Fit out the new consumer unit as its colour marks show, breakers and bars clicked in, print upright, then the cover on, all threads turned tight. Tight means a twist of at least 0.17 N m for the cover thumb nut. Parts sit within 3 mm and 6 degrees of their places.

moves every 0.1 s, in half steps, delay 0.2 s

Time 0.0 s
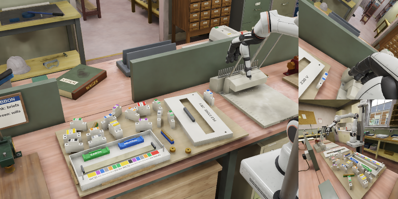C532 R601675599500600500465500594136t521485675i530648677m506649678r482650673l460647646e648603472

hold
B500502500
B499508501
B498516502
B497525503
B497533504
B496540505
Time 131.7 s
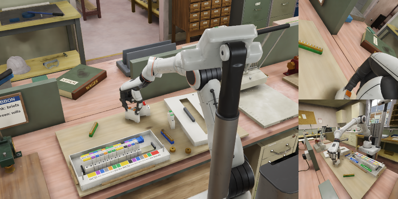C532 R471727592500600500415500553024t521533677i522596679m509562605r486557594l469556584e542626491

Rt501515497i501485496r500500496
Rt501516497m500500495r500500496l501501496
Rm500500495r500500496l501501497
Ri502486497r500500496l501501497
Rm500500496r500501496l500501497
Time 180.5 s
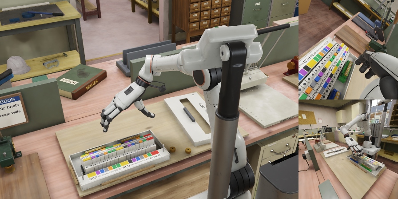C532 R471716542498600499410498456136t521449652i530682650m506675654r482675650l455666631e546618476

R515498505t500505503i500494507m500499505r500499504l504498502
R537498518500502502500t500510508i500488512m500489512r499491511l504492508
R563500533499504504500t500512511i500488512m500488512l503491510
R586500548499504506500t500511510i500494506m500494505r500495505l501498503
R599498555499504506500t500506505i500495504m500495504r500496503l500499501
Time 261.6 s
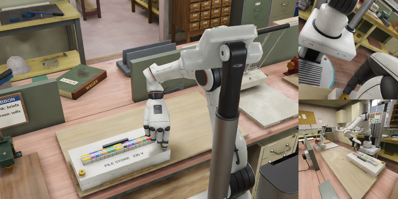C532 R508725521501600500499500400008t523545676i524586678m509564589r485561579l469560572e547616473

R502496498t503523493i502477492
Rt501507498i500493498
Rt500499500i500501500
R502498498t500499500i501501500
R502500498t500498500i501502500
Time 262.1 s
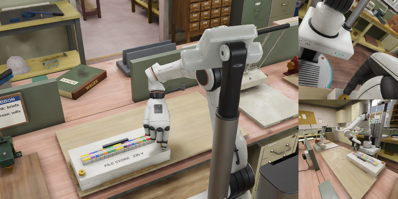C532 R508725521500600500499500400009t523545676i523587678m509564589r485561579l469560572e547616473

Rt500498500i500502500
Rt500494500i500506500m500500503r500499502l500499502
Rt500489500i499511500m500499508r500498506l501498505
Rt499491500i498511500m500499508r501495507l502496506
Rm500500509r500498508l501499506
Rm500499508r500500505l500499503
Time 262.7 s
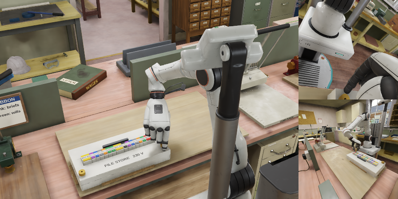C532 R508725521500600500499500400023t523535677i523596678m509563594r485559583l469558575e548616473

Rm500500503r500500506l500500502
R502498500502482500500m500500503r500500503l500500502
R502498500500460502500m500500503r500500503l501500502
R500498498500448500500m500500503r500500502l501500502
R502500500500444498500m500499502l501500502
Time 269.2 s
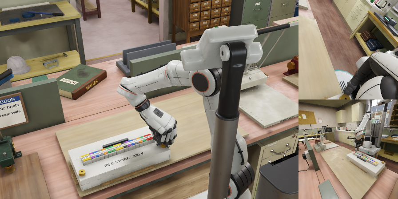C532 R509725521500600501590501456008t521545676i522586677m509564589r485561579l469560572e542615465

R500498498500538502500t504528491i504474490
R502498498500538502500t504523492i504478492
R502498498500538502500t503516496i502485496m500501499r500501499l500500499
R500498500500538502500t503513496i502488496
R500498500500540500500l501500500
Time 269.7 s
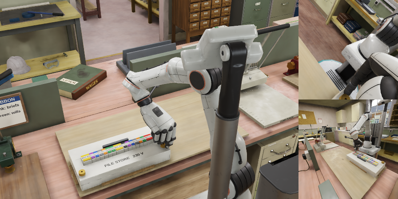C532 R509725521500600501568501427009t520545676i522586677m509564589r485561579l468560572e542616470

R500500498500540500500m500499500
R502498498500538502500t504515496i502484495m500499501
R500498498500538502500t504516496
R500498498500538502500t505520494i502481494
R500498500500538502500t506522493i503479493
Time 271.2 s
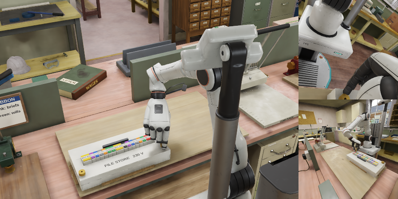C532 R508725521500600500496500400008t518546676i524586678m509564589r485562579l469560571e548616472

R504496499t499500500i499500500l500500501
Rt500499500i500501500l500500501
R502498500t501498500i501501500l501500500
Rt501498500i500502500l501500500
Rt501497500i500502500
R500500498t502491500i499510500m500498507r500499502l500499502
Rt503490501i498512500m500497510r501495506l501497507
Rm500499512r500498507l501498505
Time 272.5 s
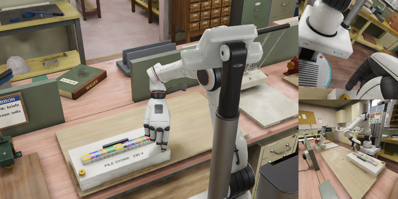C532 R509725521500600501496501400028t521532676i522602678m509562604r486557590l469556581e548616472

hold
Rl500499502
R500498500500494500500l500499501
R500498502500474500500
R500500502498456500500
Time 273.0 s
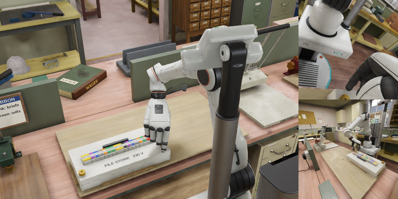C532 R509725521500600501498501400029t521532677i521602678m509562605r486557594l469556584e548616472

R502500500498446500500
R502500500500444500500
R500498498500444500500
R500498498500446498500
R502500500500446498500
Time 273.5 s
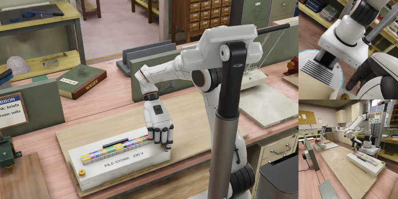C532 R508725521499600500544500410029t521532677i521602678m509562605r486557594l469555584e543617472

R502500500500446498500
R502498498500444500500
R502498498500444500500
R502498500502446498500
R502500500502446498500
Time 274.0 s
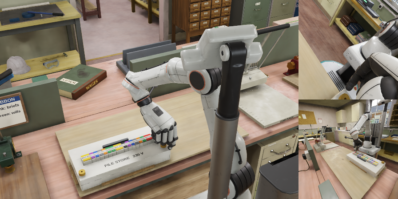C532 R509724521499600499580501440029t521532677i521602678m509562605r486557594l469555584e542616469

R500498500500446500500
R502498498500446500500
R502498498502446500500
R502498498502446500500
R502498500500446500500
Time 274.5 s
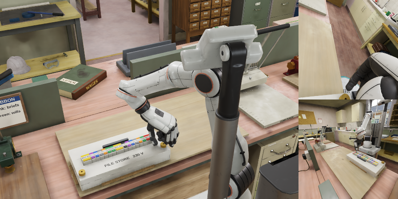C532 R509725522499600500600501494029t521532677i521602678m509562605r486557594l469555584e545613459

R502500500500446500500
R502498500502444500500
R502498498502446500500
R500498498502446500500
R500498500502446500500
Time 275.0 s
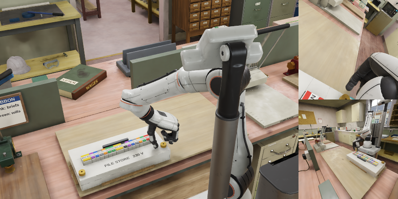C532 R509725522499600500592501540029t521532677i521602678m509562605r486557594l469555584e553611452

R502498500500446500500
R502498498500446500500
R502498500502446500500
R502498500502452502500
R502498500502472502500
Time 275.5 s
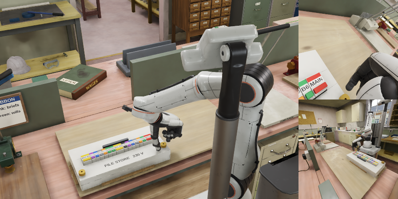C532 R508725522500600500559500581029t521532677i521602678m509562605r486557594l469555584e566610442

hold
hold
hold
hold
hold
R502500500
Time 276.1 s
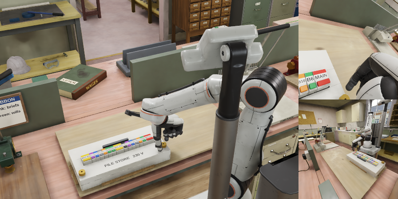C532 R509724522499600501544500590029t521532677i521602678m509562605r486557594l469555584e573611437

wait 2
Rt500501500
Rt500505500i500495500
R502498500
Rt500505500i500495500
R500502500t500504500i500495500
R500502500t500504500i500495500
Rt500504500i500495500
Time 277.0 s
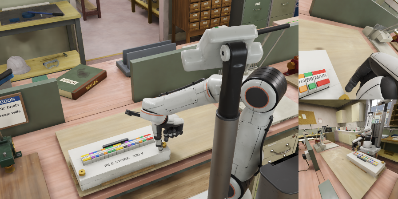C532 R509725522499600501544500590020t521538677i522596678m509562605r486557594l469555584e573611437

Rt500504500i500495500
Rt500505500i500495500
Rt500504500i500494500
R502500500500508500500t500499500i500494500
R502500500500522500500i500494500
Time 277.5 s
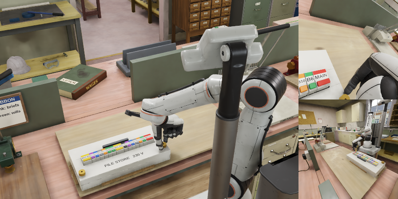C532 R509725522499600501544500590012t521542677i522589678m509562605r486557594l469555584e572611437

R502500502498534500500t501508498i501494498
R500500500498538500500t502522494i503483494m500500496r500501497l501501497
R500500498500538500500t503534489i505472488m500499495r500500496l501501496
R502500498500538500500t505536487i506469487r500500496
R504500499498540500500t505528491i504475490m500500495r500500496l501501496
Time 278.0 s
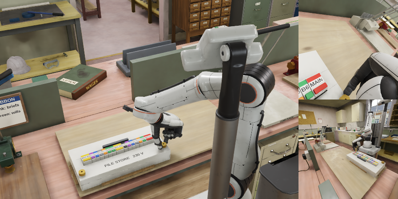C532 R508725522499600501568500573008t520544676i523586678m509562602r486557591l470556582e564610443

R504500501498540500500t506522493i501480492m500500495r500500496
R502500502498538500500t507523493i496479492r500500496l501501497
R505500497498538500500t510527491i501476491m500500496r500501496l500501497
R505498495498538500500t511531489i502473489m500500496r499501496l500501497
R505498495498540500500t511534488i503470487m500500496r499501496l500501497
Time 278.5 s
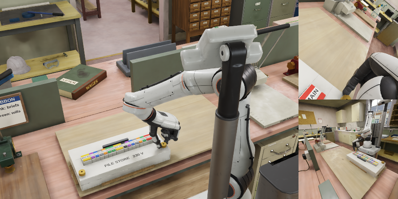C532 R508725522499600500590501544007t517545676i525585678m509561596r486557586l470558577e555610450

R503500495498540500500t512534488m500501496r499501496l500501497
R503500496500540500500i505471488l500501497
R501498496500534500500t513534488m500502498r500502498
R501500496498526500500
R501500496498518500500
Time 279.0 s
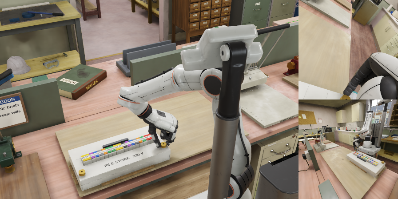C532 R509725522499600501599500511007t516545676i522585678m510563590r486558580l469560572e548612456

R501498496498514500500t515534488m500501499r499502499
R502498498500494500500
hold
Rt516534487
hold
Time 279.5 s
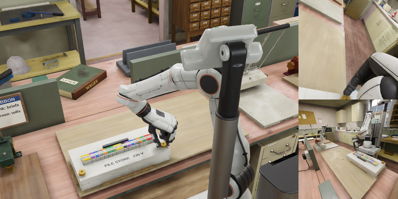C532 R509725522500600501600500508008t517545676i522584678m510564589r485561579l469560572e547612457

hold
R500496500t508518495i502485495
Rt499500500i500499500
Rt500499500i500501500
R502494498t501498500i500501500
R502478498t502498500i500501499
R502454498t501498500i500502500
R503432496t502493500i499509500m500498506r500498505l501498504
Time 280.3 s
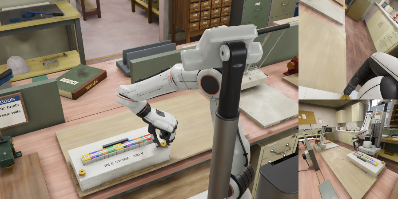C532 R509724522500600500600500507012t517542676i522587678m510564589r485561579l469560572e548612456

R506416491t503489500i499514500m500499505l500498504
R513416476t503485500i499517500m499498511r500498510l501497508
R520426463m499500507r500499507l500499505
R520444461t501494500m499500508r500500505l501500505
R517462469m500500506r500500503l501500502
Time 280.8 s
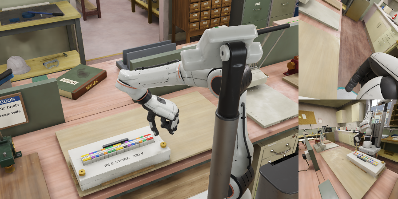C532 R511704518499600501600501507032t520529676i521603678m509562597r486558587l469557578e557610448

R510482482t501500500r500500503l501500502
Rl500500502
R502500500r500499502l500500502
hold
Rr500499501l501499501
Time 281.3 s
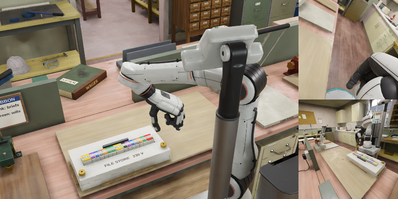C532 R513697513500600501600500507037t521526676i521607678m509562605r486558592l469557583e561610445

Rl501499501
hold
hold
hold
hold
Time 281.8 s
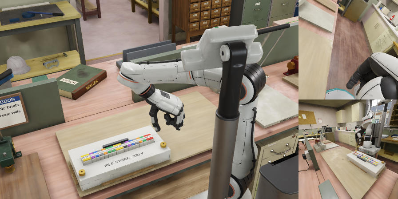C532 R513697513500600501600500507037t521526676i521607678m509562605r486557594l470556584e561610445

hold
hold
hold
hold
hold
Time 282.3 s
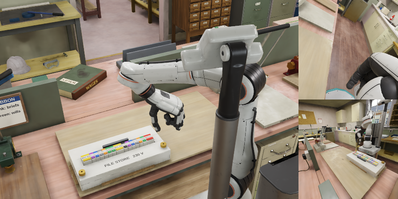C532 R513697513500600500600500507037t521526676i521607678m509562605r486557594l470556584e561610445

done
